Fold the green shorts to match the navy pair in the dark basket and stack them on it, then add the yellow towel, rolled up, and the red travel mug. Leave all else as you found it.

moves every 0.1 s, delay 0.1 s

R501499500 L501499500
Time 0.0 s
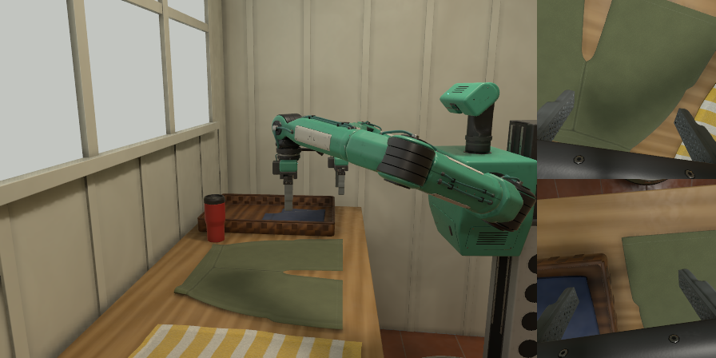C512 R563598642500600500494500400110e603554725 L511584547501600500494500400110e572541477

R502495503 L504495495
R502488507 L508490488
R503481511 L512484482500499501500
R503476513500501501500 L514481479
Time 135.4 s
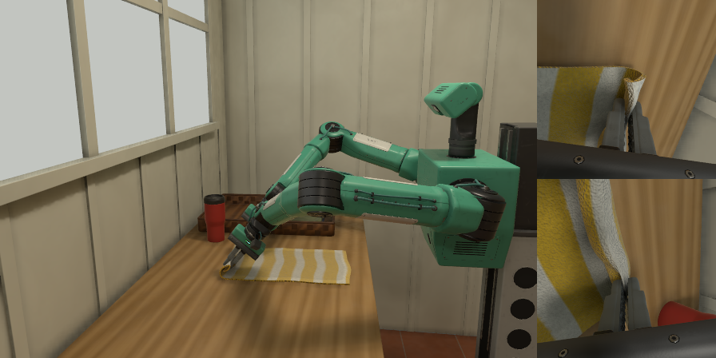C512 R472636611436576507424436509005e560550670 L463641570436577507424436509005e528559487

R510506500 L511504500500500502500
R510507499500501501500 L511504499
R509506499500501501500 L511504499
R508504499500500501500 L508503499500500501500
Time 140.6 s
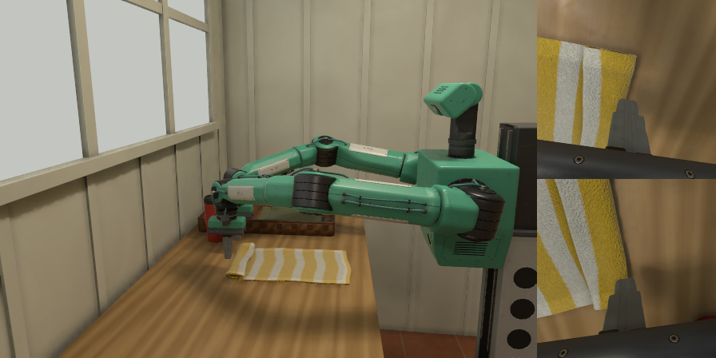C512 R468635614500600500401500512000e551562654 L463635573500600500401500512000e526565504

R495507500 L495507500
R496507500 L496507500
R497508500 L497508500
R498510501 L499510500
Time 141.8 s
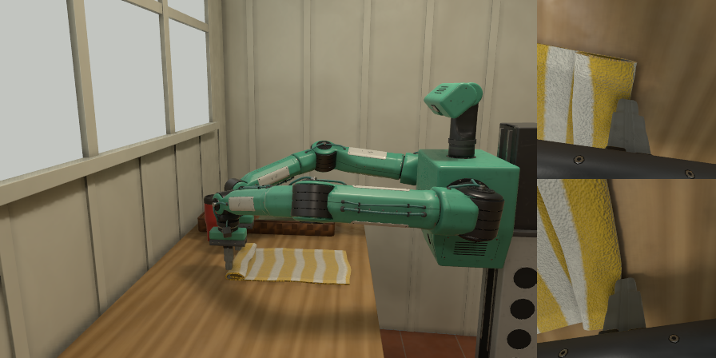C512 R471644614500600500401500512000e551565656 L466644572500600500401500512000e526568502

R513499499 L513499499
R512499499 L512499499
R512499499 L512499499
R512499499 L512499499
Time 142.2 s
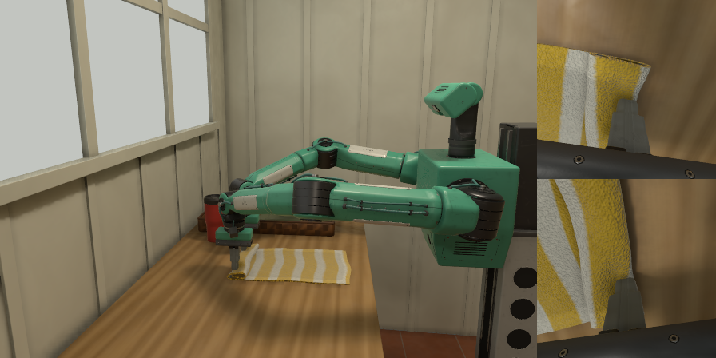C512 R476644613500600500401500512000e553563660 L471644572500600500401500512000e526566499

R512498499 L512499499
R512498499e501495502 L512498498
R512499499 L512499498
R512499499 L512499499
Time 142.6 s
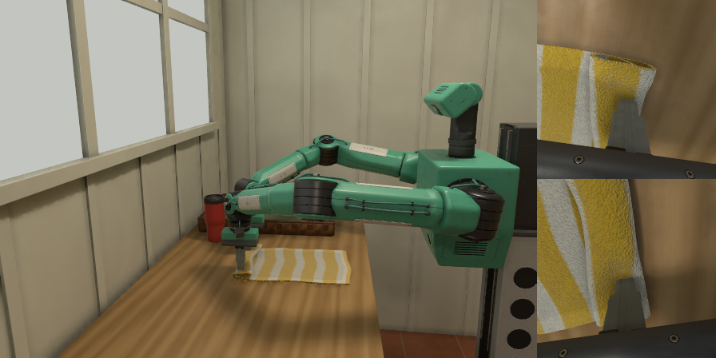C512 R480644613500600500401500512000e554561662 L475644571500600500401500512000e526566496

R512498499 L512499499
R512498499 L512498499
R510498499 L510498499
hold
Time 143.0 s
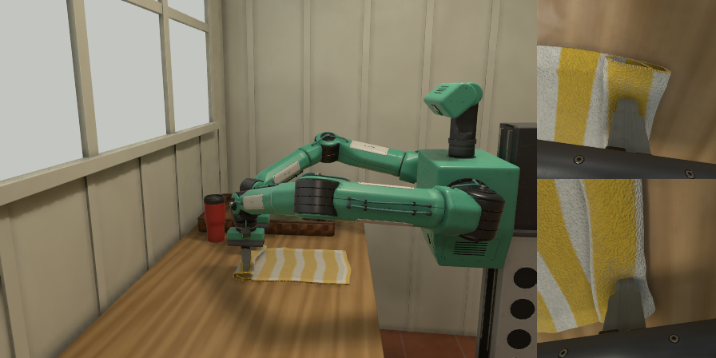C512 R485643612500600500401500512000e556559666 L480643571499600500401500512000e527564493

hold
hold
R506500499 L507499499
R512499498 L513499499e501497497
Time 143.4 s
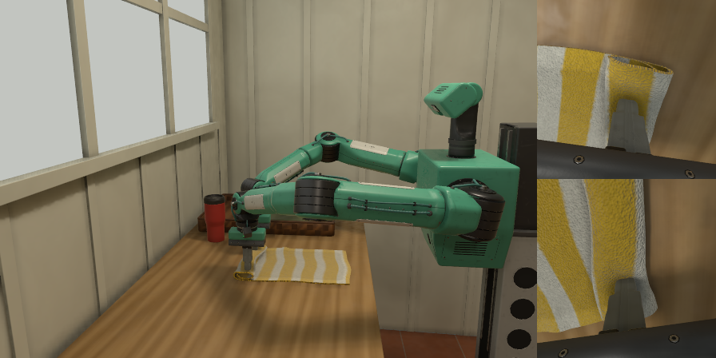C512 R485643612500600500401500512000e556559666 L480643571500600500401500512000e527564493

R514498498 L515498498500499500500e501495497
R514498499 L515498498
R514499499 L514499498500500499500
R514499499 L514499499
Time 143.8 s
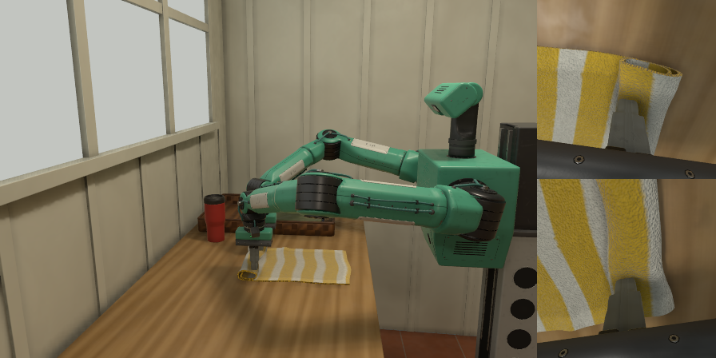C512 R491643611500600500401500512000e558557669 L486643570500600500401500511000e527562489

R514498499 L515499499
R515498499500500499500 L515499498
R515498498 L515498498
R513497498 L513497499
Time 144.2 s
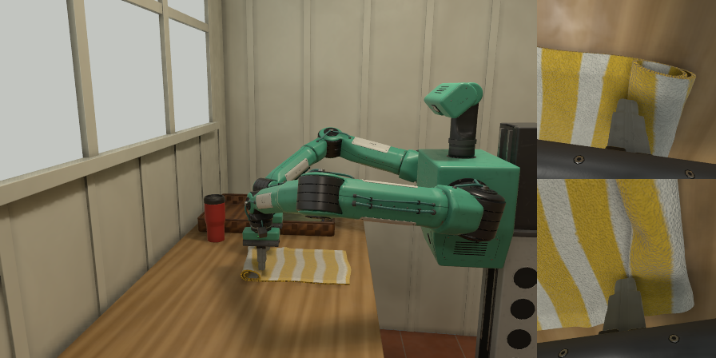C512 R497643610501600500401501512000e560555671 L492643569500600500401500511000e528561487

R511494499 L512495499
R510492499 L510492499
R508489499 L508488499
R507487499 L506486499e502490500
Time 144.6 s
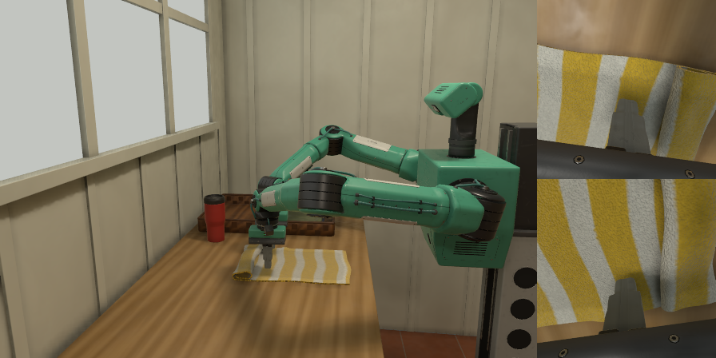C512 R501640610501600500401501512000e561552673 L496640569500600500401500511000e529559485

R502485500 L502486500e501493502
R498486500 L498486501e500496504
R495487501 L494487501
R492488501 L492488500
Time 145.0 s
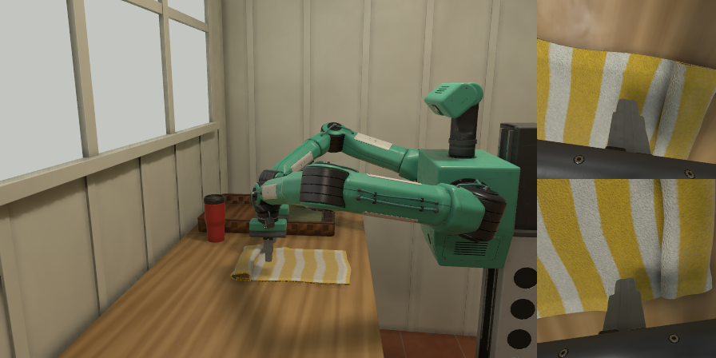C512 R500634610501600500401501512000e562550673 L495634569500600500401500511000e529556485

R491490501 L491491500
R491494500 L491494501
R490497501 L490497501
R490499501 L490499501
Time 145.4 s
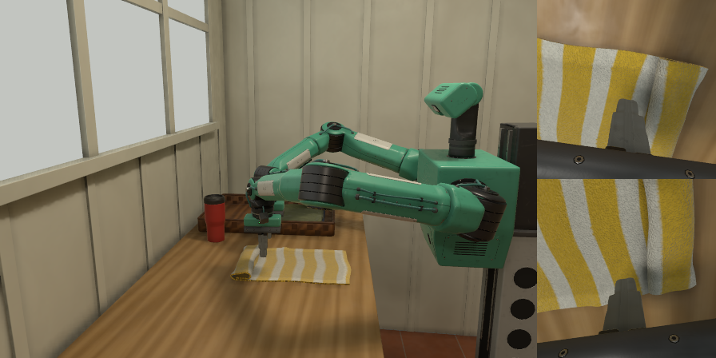C512 R496632611501600500401501512000e561550672 L491632569501600500401501511000e529556486

R490500501 L490500501
R489500501 L489500501
R488501501 L487500501
R487501501e494504490 L487501501e498503511
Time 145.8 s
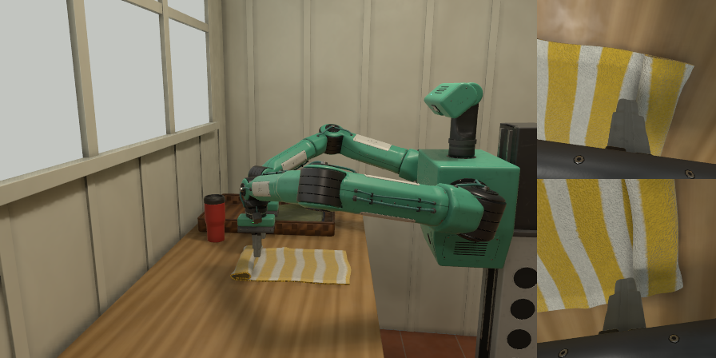C512 R490632611501600500401501512000e559552669 L486632570501600500401501511000e528558489

R486502501 L487502502
R487502501 L487502502
R493501501 L492501501
R498500501
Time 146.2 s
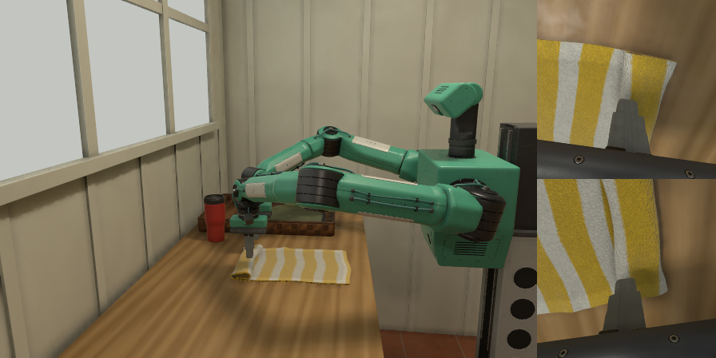C512 R485634612501600500401501512000e557554666 L480633571501600500401501511000e528559492

hold
hold
hold
hold
R494499500500500501526 L493500500500500501526
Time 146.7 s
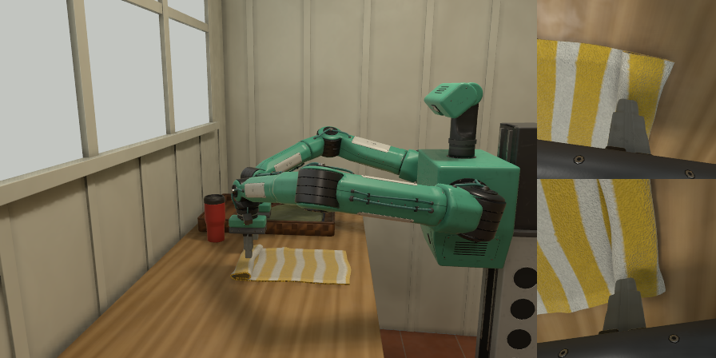C512 R485633612501600500401501512000e557554666 L480633571501600500401501511000e528559492

R487499501 L487500501
R485500501 L484501502
R486501501 L485501502
R487502501 L486501501
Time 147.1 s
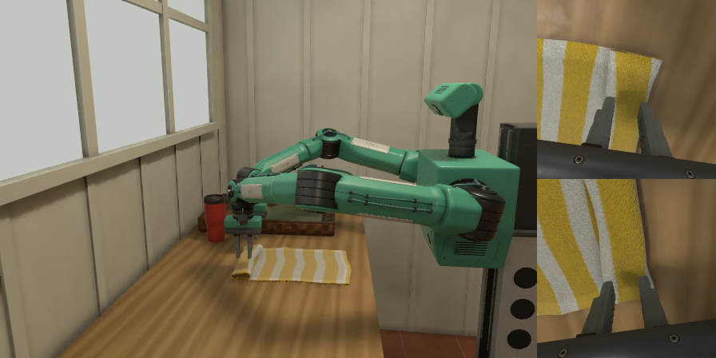C512 R480634612500600500401500512026e555556662 L475634571500600500401500511026e527561496

R487502501 L487502500
R488503502 L487503501
R488504502 L488503501
R488506501 L488505502e498506516
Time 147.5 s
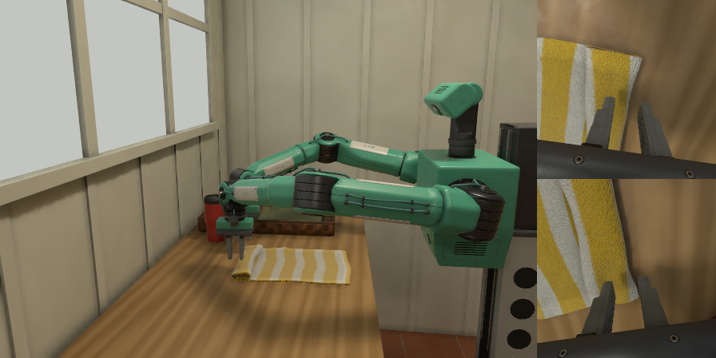C512 R474635613500600500401500512026e553560658 L469635572500600500401500511026e526564500

R488507501 L488507501
R490509501 L489509501
R492511501 L491511501
R496511501 L496511501
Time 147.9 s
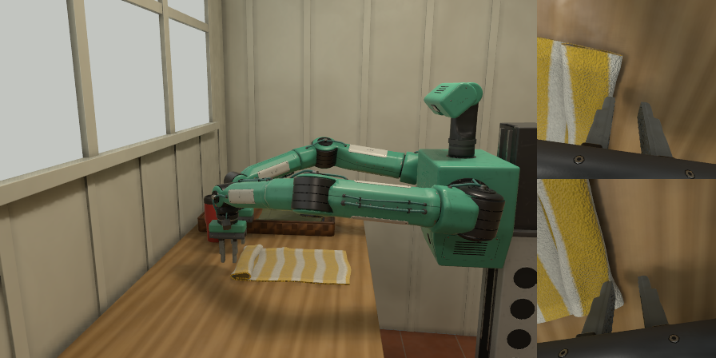C512 R469639614500600500401500512026e551564654 L464639573500600500401500511026e526567505

R501510500 L502510499
R508507499 L509507498
R514504499 L513504498
R516501499 L515501498
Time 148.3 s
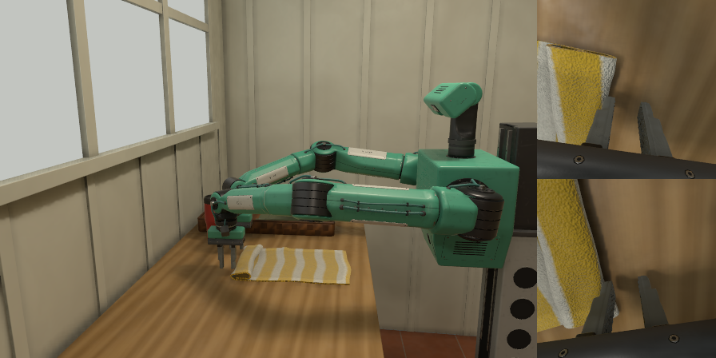C512 R470643614500600500401500512026e551565656 L465643572500600500401500511026e526568502

R515500499 L516500499
R516500498 L516499499
R516499498 L516499498
R516498499 L517499498e501495494
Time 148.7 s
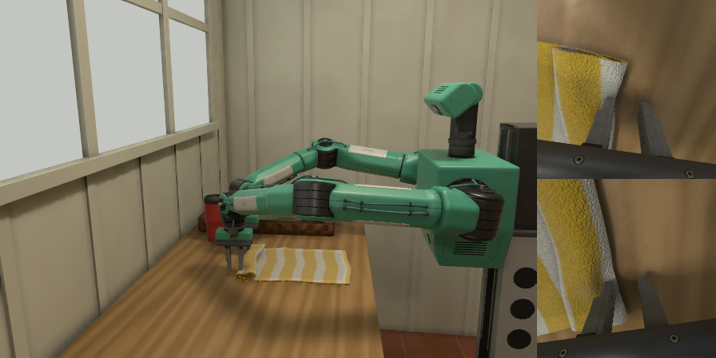C512 R476644613500600500401500512026e553563661 L471644572500600500401500511026e526567498

R517499498e504492506 L517500498
R517499499e504492506 L517499499
R517499499e503495506 L517499498
R516499498e503499507 L516499498
